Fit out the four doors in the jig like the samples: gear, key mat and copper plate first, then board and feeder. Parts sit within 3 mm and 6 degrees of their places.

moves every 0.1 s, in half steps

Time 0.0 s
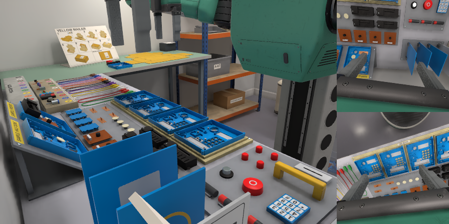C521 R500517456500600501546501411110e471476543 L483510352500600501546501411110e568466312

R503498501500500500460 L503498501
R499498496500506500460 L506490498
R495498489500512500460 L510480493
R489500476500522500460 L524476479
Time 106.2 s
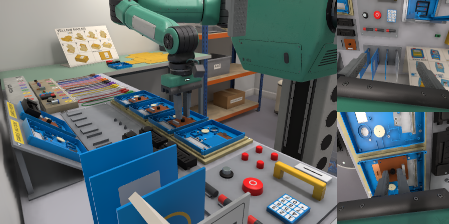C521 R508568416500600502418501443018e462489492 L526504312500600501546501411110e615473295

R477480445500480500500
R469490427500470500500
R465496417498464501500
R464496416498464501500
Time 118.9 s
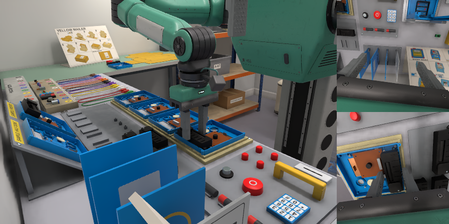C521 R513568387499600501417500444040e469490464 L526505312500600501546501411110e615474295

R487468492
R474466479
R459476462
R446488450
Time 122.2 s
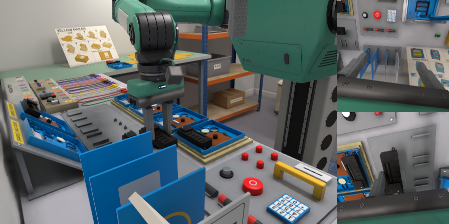C521 R493560375499600501417499444033e469489464 L526505312500600501546501411110e615474295

R504488597e473482577
R505498599e475492580
R507500598e480496580
R507502598e484496579
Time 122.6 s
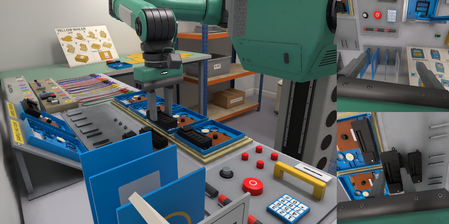C521 R494558396499600500417500444033e464485482 L526505312500600501546501411110e615473295

R505506596
R505518581
R504528563
R502532535
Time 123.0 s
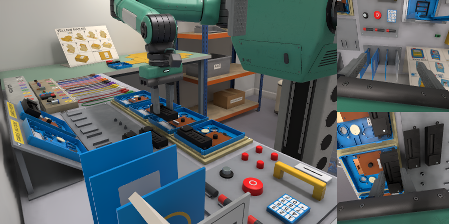C521 R495562413500600501417500444033e461487497 L526504312500600501546501411110e615474295

R500526514
R502514506
hold
hold
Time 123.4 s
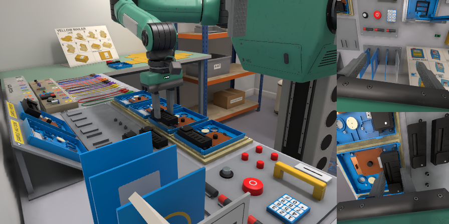C521 R495566415500600501417500444033e461489498 L526505312500600501546501411110e615474295

hold
R501504502
R501510502
R501512502
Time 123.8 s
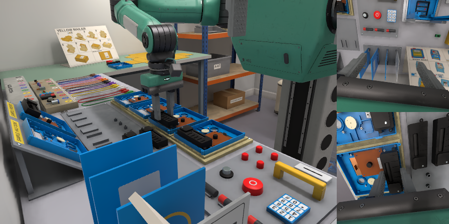C521 R495568415500600501417500444033e461490498 L526505312500600501546501411110e615474295

R501510502
R501506502
hold
hold
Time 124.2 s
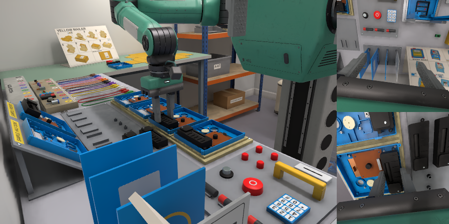C521 R495569415500600501417500444033e461491498 L526505312500600501546501411110e615474295

R501498502500500500510
R501498502500500500507
hold
R501488502
